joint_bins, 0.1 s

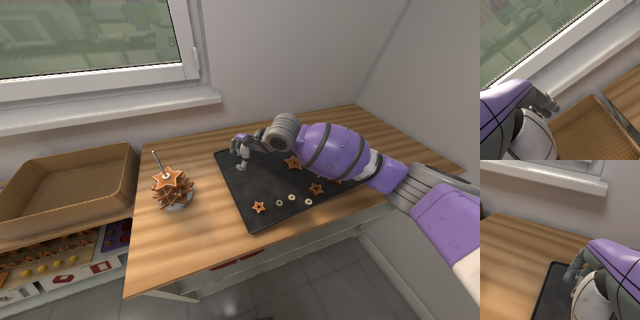R joints 73 41 -63 107 50 -57 58, 517 -38 105, -8 40 -91, 98 20 1, 37, tips 15 12 112, 15 82 114, 6 44 74, -10 41 66. L joints 91 87 -41 105 80 -86 26, 441 447 345, 0 -1 -100, -99 -17 0, 96, tips 15 12 123, 21 -106 124, 4 -106 125, -13 -107 122. Torso joints 478. Base. Camera 141 -10 508, 68 -9 -73, -13 -99 0

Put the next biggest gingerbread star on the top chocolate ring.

125 139 128 131 126 132 138 96 128 128 128 128 128 128 128 128 128 128 128 128 129 128 129 128 128 127 128 255 128 128 128 128 128 128 128 128 128 128 128 128 127 128 128 128
